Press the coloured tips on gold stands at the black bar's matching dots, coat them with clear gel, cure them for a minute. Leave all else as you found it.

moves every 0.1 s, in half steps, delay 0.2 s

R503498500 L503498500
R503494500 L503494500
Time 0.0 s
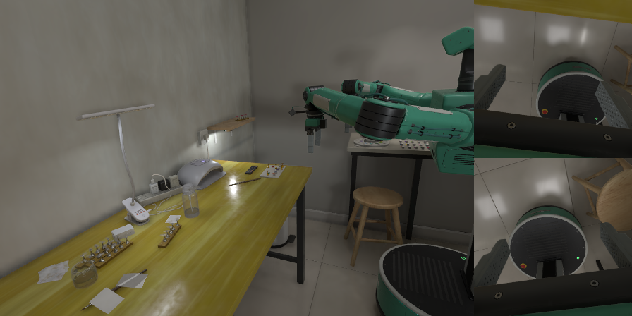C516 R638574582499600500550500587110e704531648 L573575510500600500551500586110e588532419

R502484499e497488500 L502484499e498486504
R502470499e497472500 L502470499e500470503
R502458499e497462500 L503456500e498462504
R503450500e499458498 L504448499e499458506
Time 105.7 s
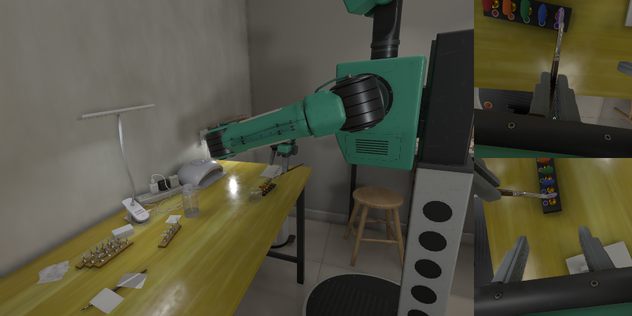C516 R538603544466577445415500552060e645555602 L541602521493600504552500586008e481547450

L505502494
L510500490
L512500489
L514502489
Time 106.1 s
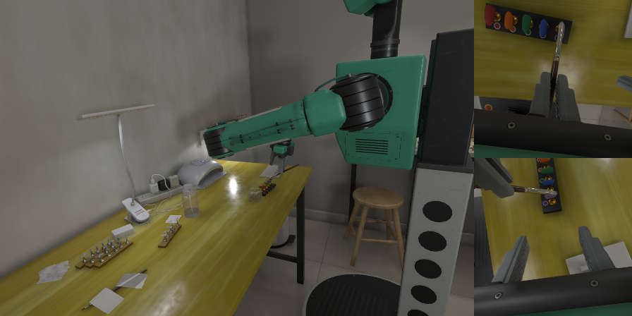C516 R538603544466577445415500552060e645555602 L539603521493600505552500586008e481547450

L517502490
L517502490500502500500
L512496493
L506490498499500498500
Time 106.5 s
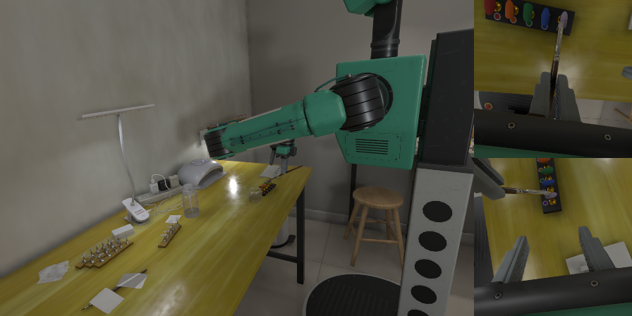C516 R538603544466577445415500552060e645555602 L543604519492600505552500586008e482548451

L499484498495500494500
L491482492493500488500
L478478477490500483500
L464474459487500480500
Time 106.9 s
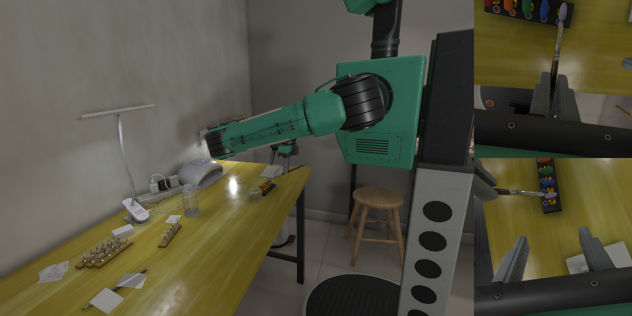C516 R538603544466577445415500552060e645555602 L544602519495600503552500585008e482548451

L452474446487500480500
L446476438488500481500
L444478435488498481500
L444478435488498481500
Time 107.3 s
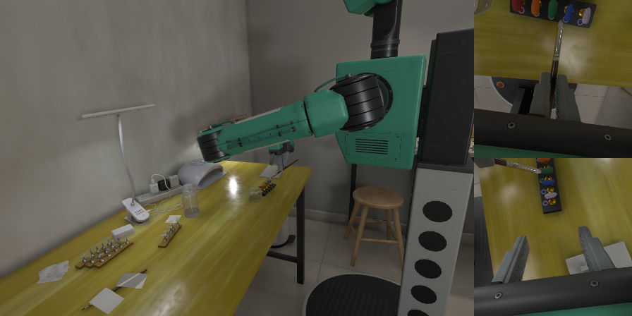C516 R537603544466577445415500552060e645555602 L535596510511599493552500585008e475547435

L447480440490500483500e482484429
L451484444489502486500
L454492455489500486500
L458504464491500484500
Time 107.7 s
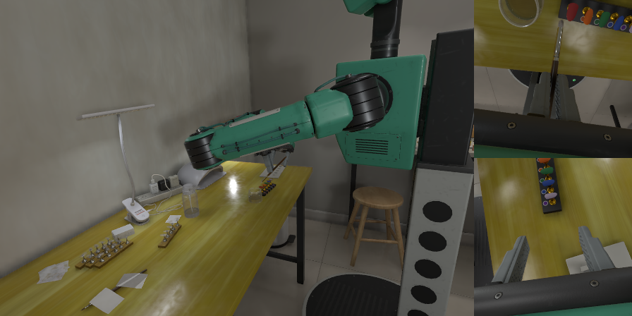C516 R537603544466577445415500552060e645555602 L522592496524596486552500585008e470544418

L467518480491500484500
L477528492490500487500
L486536501493500490500
L492538503495500494500
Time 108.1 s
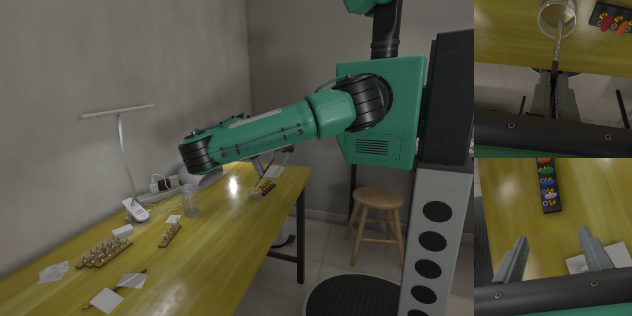C516 R537603544466577445415500552060e645555602 L514594490536591479552500585008e470546412

L497532502
L498524501
L499514498
hold
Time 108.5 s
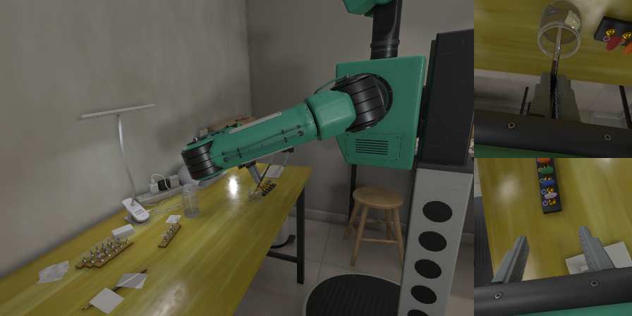C516 R537603544466577445415500552060e645555602 L512602491539589476552500585008e472550413

L502490499
L503476498
L506464495502500503500
L508458494504500505500
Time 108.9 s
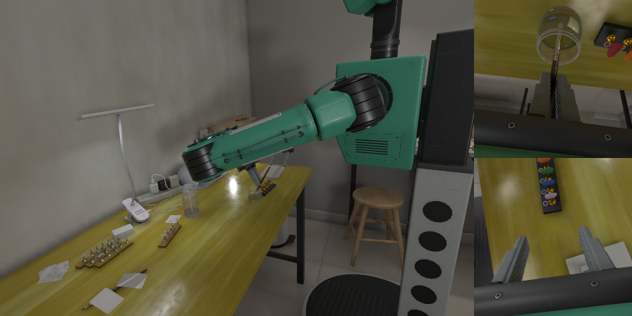C516 R537603544466577445415500552060e645555602 L512602491539589476552500585008e471550413

L514460495506500508500
L522464499508500514500
L530476513512500519500
L539490526513500520500
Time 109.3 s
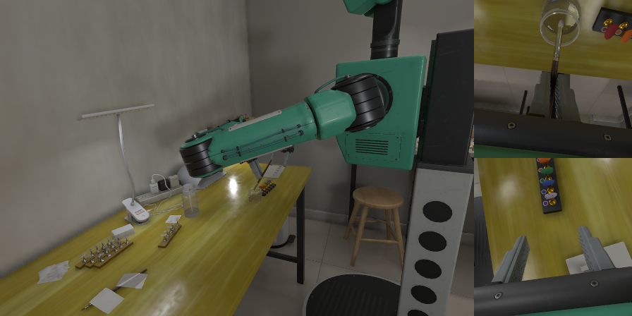C516 R537603544466577445415500552060e645555602 L514594490534592479552500585008e470545412

L543504538513500520500e503494548
L548514547514500522500
L548522551515500524500
L547526550515500524500
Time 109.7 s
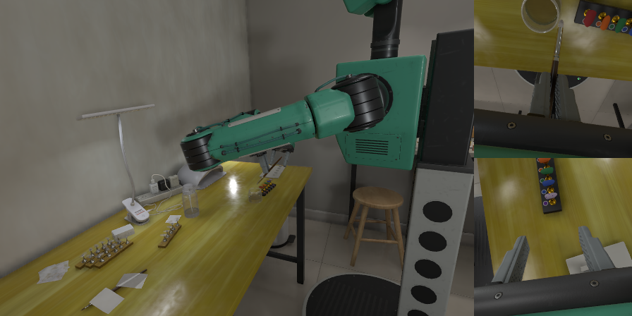C516 R537603544466577445415500552060e645555602 L523593497519597488552500585008e471544422

L538522541513500520500
L528516531511500514500
L516508515506500508500
hold
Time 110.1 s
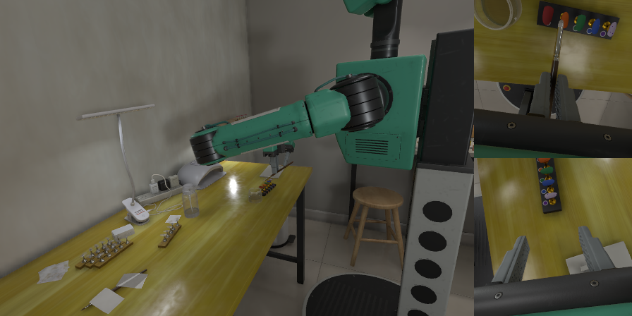C516 R538603544466577445415500552060e645555602 L532598507503600498552501585008e475546436

hold
hold
hold
hold
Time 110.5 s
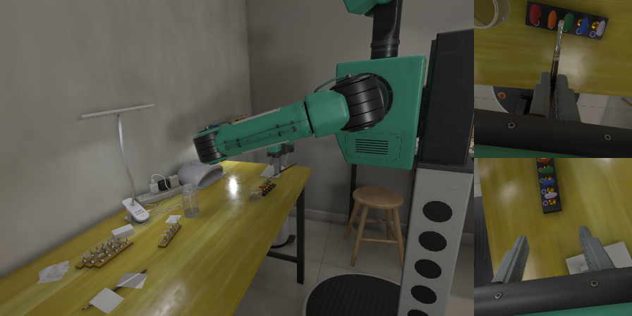C516 R537603544466577445415500552060e645555602 L533599509500600499552500585008e475547437

L504500509
L506502521
L509504528
L508506531
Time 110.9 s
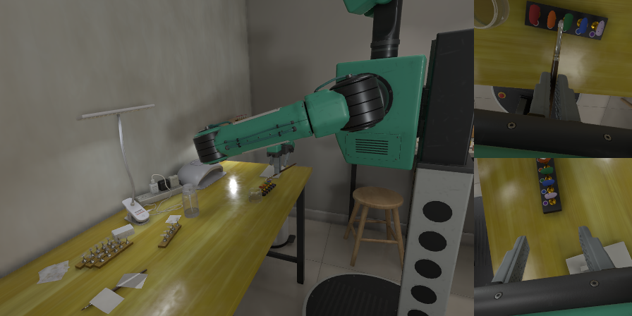C516 R538603544466577445415500552060e645555602 L534599510500600499552500585008e476547439

L506508525
L505510516
L504510505
L502506499
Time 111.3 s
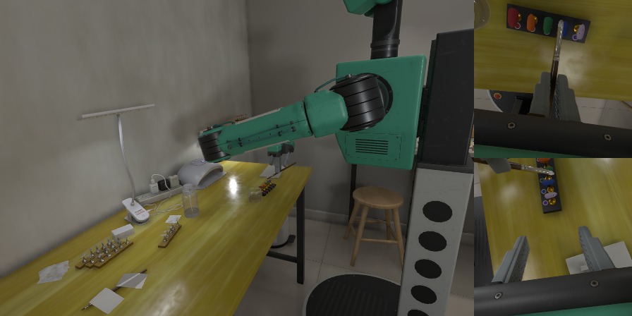C516 R538603544466577445415500552060e645555602 L535600516500600499552501585008e478548443

L508502497
L512500496
L515500494
L516500491e500498503
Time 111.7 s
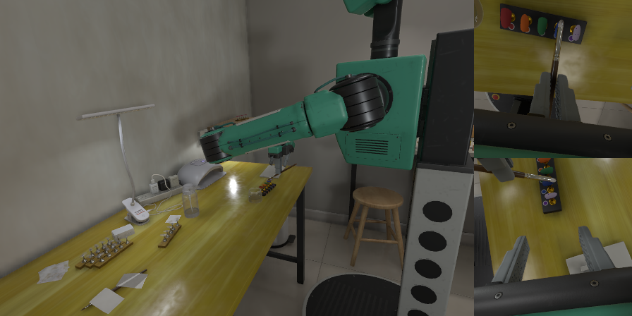C516 R537603544466577445415500552060e645555602 L536602517500600499552500585008e479549444

L518502487
L516502488
L510496490
L500492493
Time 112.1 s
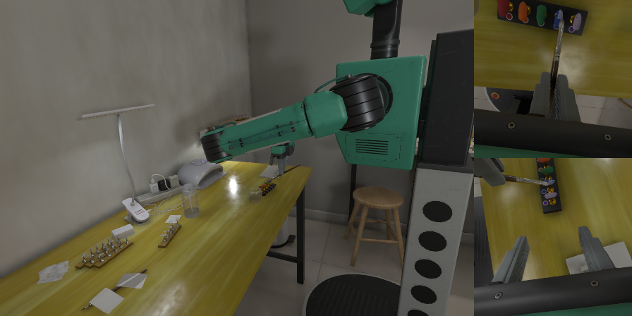C516 R538603544466577445415500552060e645555602 L540603516500600499552500585008e479549445

L480494503
L466498511
L476502508
L494504499
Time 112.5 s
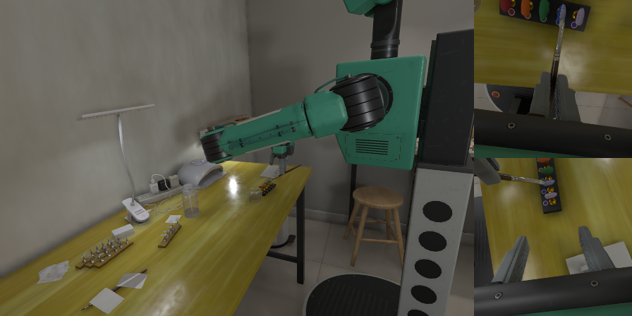C516 R538603544466577445415500552060e645555602 L539602515500600499552500585008e479549445

L504502492
L509500488
L513500488
L516502491
